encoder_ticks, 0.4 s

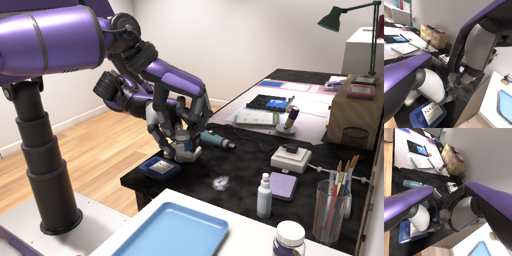R joints 96 22 -91 97 72 -58 34, 761 61 178, -2 0 -100, 68 73 -2, 38, tips 26 48 217, 41 112 220, 11 113 219, -18 75 98, -39 74 89. L joints 33 13 -54 121 -26 -100 123, 753 64 113, 68 -40 -62, -51 -86 0, 49, tips 27 -44 217, 41 -119 219, 10 -119 219, -17 -75 98, -39 -74 89. Torso joints 397. Camera 1271 -628 575, -51 75 -42, 84 54 -5
3137,2294,1011,3154,2864,1394,2438,38,26,48,217,41,112,220,11,113,219,-18,75,98,-39,74,89,2419,2194,1429,3423,1751,905,3451,49,27,-44,217,41,-119,219,10,-119,219,-17,-75,98,-39,-74,89,397

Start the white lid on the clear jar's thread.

3070,2225,1089,3192,2636,1108,2838,24,29,75,210,39,97,215,10,102,216,-18,76,97,-38,73,89,2419,2194,1429,3424,1749,904,3451,34,28,-70,211,40,-108,216,10,-105,214,-18,-75,98,-38,-74,89,396
